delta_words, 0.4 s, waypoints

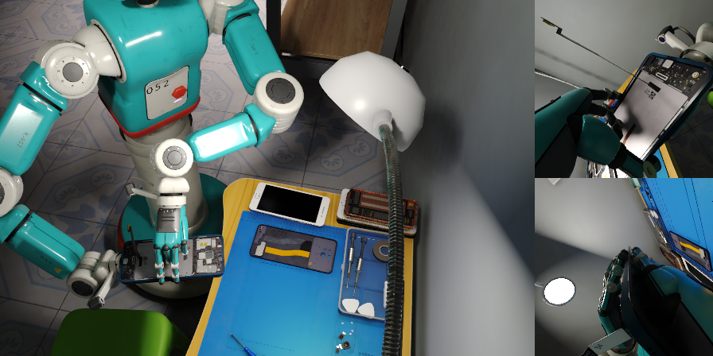R -163 614 364, 47 -88 0, 88 47 3, 21, tips 37 69 49, 18 96 62, 3 102 67, -12 97 62, -26 82 55. L -159 652 371, 1 98 -20, 1 20 98, 45, tips 12 7 77, 14 -73 80, 4 -22 60, -8 -70 80, -14 -26 39. Camera 782, 0 77 64, 100 0 0

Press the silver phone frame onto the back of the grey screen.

R up 1 close 1t500500500i500500500m500500501r500498502l500500501 L up 9 away 2 ccw 1 close 15t498496501i500506502m500500500r500507502l500500499
